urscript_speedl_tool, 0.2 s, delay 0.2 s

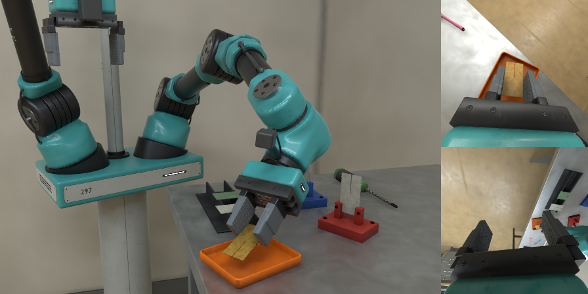R -225 6 685, 0 100 0, 81 0 58, 94. L 42 249 539, -48 63 -61, -78 1 63, 36. Camera 303, 0 23 97, 100 0 0

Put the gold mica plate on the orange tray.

speedl(in_tool([0.000, 0.000, 0.000, 0.00, 0.00, 0.00]), a=5) # right
rq_move(0) # right
speedl(in_tool([-0.029, 0.000, 0.024, 0.00, 0.00, 0.00]), a=5) # left
rq_move(165) # left
